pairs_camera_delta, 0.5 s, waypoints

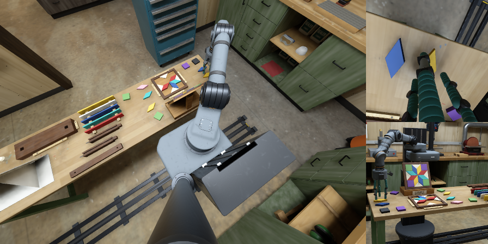R 212 -418 1021, 0 36 93, 100 -5 2, 60. Base. Camera 839, 0 -36 -93

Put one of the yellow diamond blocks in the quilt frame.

position x=+1 y=+6 z=+14 rotation rx=-0.1 ry=-0.2 rz=-0.3 | base forward=+0 left=+0 turn_left=+0.0
